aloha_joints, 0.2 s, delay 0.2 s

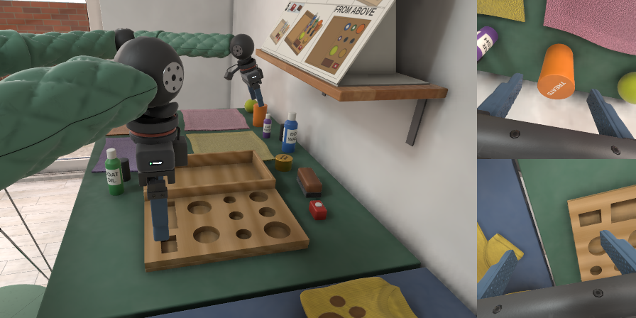R joints 99 80 -88 124 -83 98 -136, 587 -450 160, 0 0 -100, 0 100 0, 110. L joints 90 42 -87 81 77 -78 39, 988 297 106, 34 0 -94, 1 100 0, 86. Torso joints 526. Base. Camera 587 -893 460, 24 86 -44, 97 -25 4
[1.575, 0.739, -1.511, 1.410, 1.345, -1.357, 0.679, 0.78, 1.736, 1.394, -1.540, 2.160, -1.444, 1.710, -2.366, 1.00, 0.526, 0.000, 0.000, 0.000]

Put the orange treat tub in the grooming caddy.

[1.543, 0.714, -1.530, 1.356, 1.328, -1.305, 0.660, 0.78, 1.741, 1.393, -1.536, 2.159, -1.438, 1.717, -2.366, 1.00, 0.521, 0.000, 0.000, 0.000]
